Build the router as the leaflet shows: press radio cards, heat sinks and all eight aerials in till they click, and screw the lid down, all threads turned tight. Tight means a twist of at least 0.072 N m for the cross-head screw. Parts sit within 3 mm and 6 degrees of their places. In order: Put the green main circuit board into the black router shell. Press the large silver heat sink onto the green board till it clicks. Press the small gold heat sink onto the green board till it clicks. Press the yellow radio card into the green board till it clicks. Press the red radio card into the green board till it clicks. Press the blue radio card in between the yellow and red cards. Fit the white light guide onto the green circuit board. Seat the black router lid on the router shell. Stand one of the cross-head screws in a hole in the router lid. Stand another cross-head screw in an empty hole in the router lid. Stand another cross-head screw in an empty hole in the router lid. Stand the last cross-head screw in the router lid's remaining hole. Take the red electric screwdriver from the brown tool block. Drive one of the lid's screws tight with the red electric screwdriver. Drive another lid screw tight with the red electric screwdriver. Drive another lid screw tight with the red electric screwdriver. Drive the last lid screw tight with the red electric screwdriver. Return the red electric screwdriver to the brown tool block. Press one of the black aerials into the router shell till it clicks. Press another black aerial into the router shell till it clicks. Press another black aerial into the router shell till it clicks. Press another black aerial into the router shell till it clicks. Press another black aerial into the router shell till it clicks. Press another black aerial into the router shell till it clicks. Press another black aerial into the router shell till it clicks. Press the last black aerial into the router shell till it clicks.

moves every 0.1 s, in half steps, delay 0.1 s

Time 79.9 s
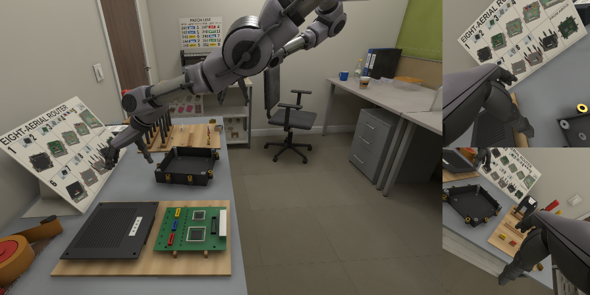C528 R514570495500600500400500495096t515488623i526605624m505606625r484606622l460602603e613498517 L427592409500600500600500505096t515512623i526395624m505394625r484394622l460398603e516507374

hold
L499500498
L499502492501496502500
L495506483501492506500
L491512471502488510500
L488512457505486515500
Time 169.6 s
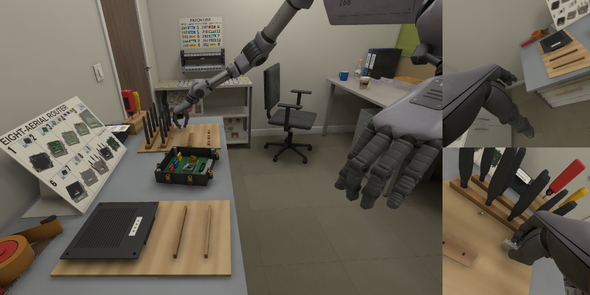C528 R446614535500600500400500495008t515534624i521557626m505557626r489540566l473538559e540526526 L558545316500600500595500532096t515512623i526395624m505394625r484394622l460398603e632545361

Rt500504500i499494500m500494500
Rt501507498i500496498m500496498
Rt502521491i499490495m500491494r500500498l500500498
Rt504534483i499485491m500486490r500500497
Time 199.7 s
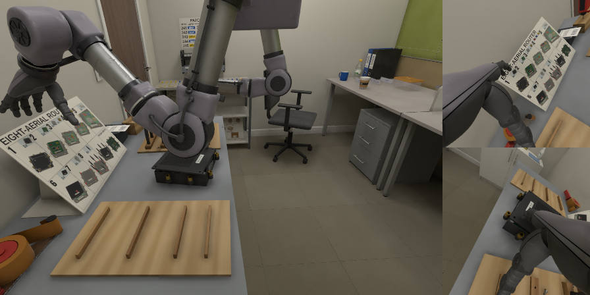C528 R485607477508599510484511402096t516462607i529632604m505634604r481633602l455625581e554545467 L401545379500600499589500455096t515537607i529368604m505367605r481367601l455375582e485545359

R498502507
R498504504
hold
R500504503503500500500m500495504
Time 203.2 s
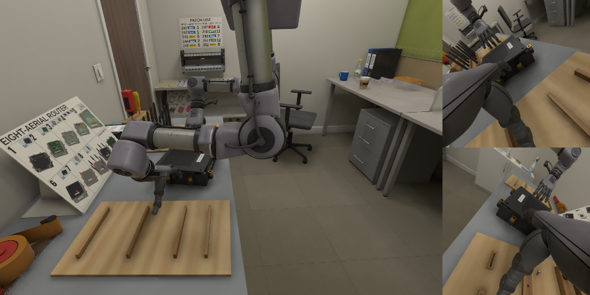C528 R476611487506600496485497401096t516462607i529632604m505627610r481633602l455625581e547548489 L458613390507600499481500402096t515537607i529368604m505367605r481367601l455375582e524548361

R501496502m500507496
R500492503m500515493
R501496504m500516492
R502500503m500509495
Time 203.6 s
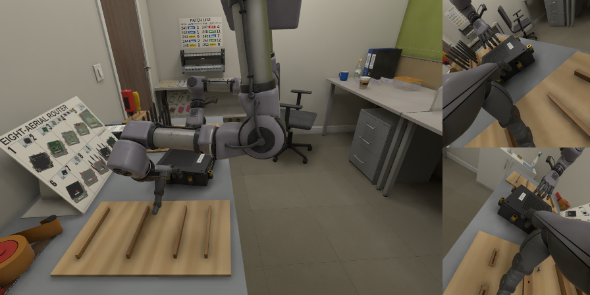C528 R476611488507600500485501401096t516462607i529632604m505627609r481633602l455625581e547548488 L458613390507600499481500402096t515537607i529368604m505367605r481367601l455375582e524548361

R501506502
R501510502
R500510500
R500508500
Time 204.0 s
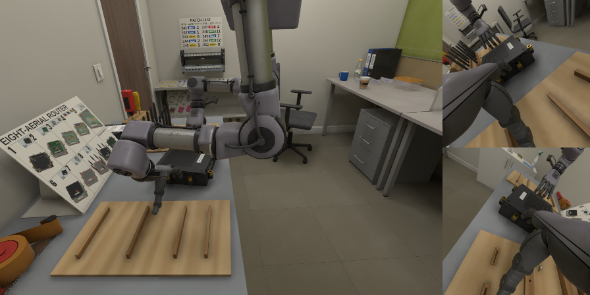C528 R476612488508600500485501401096t516462607i529632604m505633606r481633602l455625581e547548488 L458613390507600499481500402096t515537607i529368604m505367605r481367601l455375582e524548361

R500506500
hold
hold
hold
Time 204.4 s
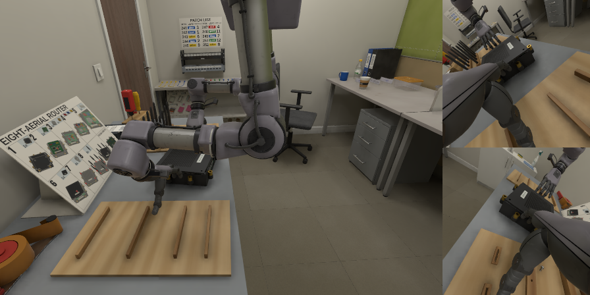C528 R476613488508600500485501401096t516462607i529632604m505633606r481633602l455625581e547548488 L458613390507600499481500402096t515537607i529368604m505367605r481367601l455375582e524548361

R500498497498502501500 L511498504498494501500
R501494494 L522496508500488503500
R505496496498502501500 L522496508
R499498496 L513498507500498500500
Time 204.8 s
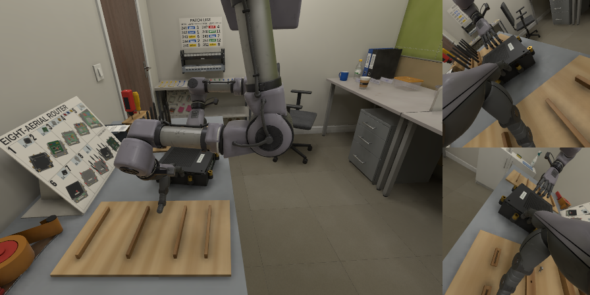C528 R477613487507600499483500401096t516462607i529632604m505633606r481633602l455625581e548547488 L461612391506600499487500401096t515537607i529368604m505367605r481367601l455375582e529547362

R498498497 L506500508
R499498496 L505500506
R501500494 L504500505
R499500496 L502500506
